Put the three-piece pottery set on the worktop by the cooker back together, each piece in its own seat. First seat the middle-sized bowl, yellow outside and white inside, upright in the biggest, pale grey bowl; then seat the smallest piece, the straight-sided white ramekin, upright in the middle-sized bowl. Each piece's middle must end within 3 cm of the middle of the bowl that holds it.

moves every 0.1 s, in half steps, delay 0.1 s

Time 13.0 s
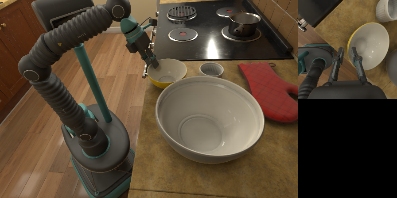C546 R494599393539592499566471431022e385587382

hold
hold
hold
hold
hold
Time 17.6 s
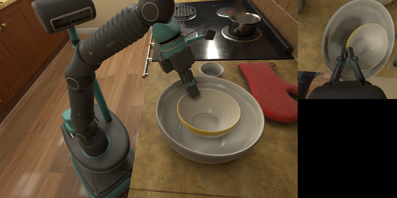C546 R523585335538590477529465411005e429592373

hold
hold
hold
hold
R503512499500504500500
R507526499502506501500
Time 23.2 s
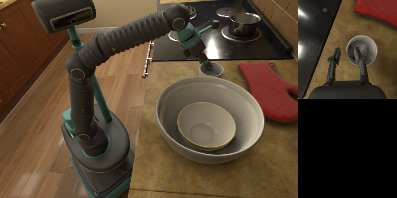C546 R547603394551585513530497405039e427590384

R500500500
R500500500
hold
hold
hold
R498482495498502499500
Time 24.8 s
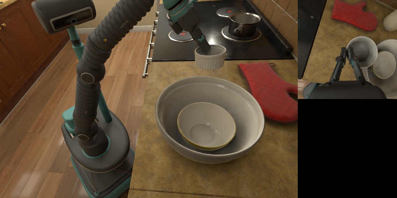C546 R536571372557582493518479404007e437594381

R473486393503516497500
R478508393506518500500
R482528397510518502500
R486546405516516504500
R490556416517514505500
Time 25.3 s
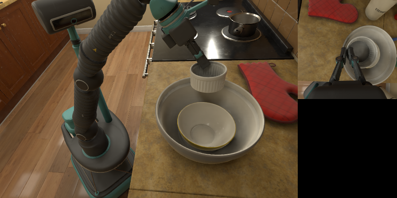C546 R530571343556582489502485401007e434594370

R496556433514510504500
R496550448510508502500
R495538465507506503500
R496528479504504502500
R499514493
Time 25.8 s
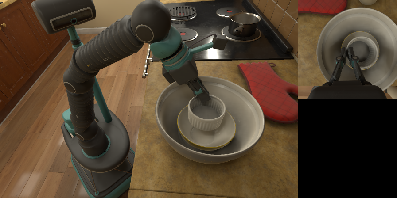C546 R529584329553585494495496400007e429592367

R498506499500502500500
R501504498
hold
hold
hold
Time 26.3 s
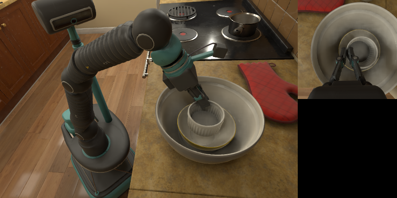C546 R529586328553585494494497400007e428592368

R500514500
R500528500
R498536499
R498534499
R499530497
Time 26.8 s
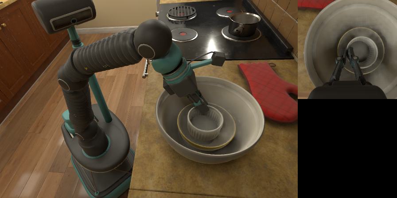C546 R529592328553585494494497400007e424591370

R498524499
R498516499
R500512500
hold
hold
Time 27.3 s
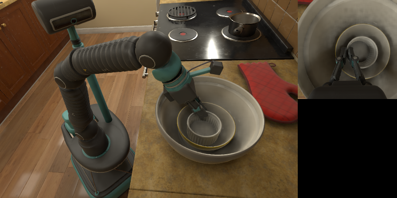C546 R529597327553585494494496400007e421590371

hold
R500500500500500500510
R500500500500500500508
hold
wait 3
R497498501
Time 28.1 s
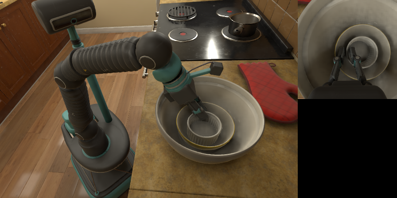C546 R529597327553585494494496400015e421590371

R493484501
R488466502
R475446503
R458432506
R435422514
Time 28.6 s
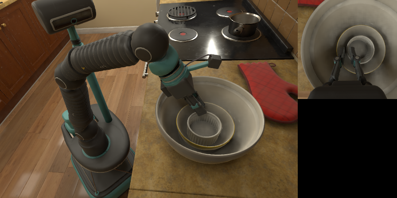C546 R526591328553585494494496400015e422590371

R422424519500500500540
R415428523500500500540
R417436522502500501540
R427446519502500501540
R441456516499500502540
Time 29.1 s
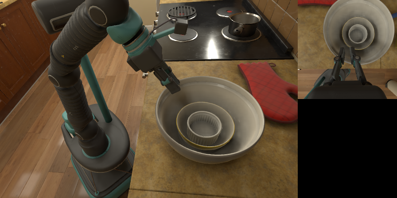C546 R507572332553585494494497400015e415588373

R456468512499500502539
R470478509
R486490503
hold
hold
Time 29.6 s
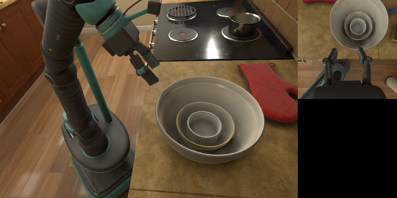C546 R496564335553585494494497400061e413588374

hold
hold
hold
hold
hold
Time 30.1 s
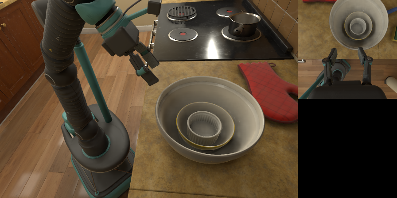C546 R496564335552585494494497400060e413588374

hold
hold
hold
hold
hold
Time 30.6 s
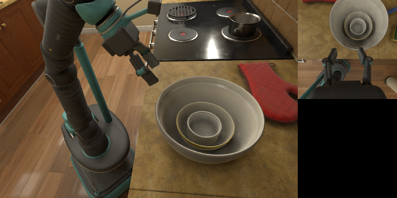C546 R496564335552585494494497400060e413588374

done
